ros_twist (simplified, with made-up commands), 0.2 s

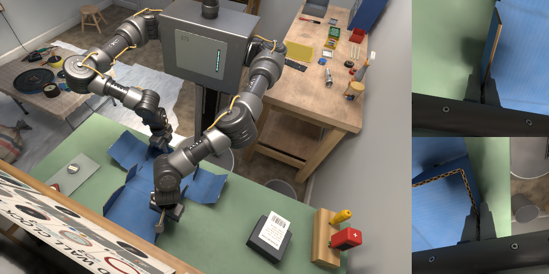R 388 -44 50, 1 15 -99, -100 1 0, 2. L 662 113 66, 7 -6 -100, -1 -100 6, 3. Base. Camera 879 313 922, -58 -20 -79, -39 92 5

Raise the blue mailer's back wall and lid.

right_twist: {linear: {x: 0.000, y: 0.000, z: 0.000}, angular: {x: 0.00, y: 0.00, z: 0.00}}
right_gripper: {position: 0.000}
left_twist: {linear: {x: -0.053, y: 0.004, z: 0.030}, angular: {x: -0.01, y: 0.01, z: -0.03}}
left_gripper: {position: 0.000}
cmd_vel: {linear: {x: 0.000, y: 0.000}, angular: {z: 0.00}}
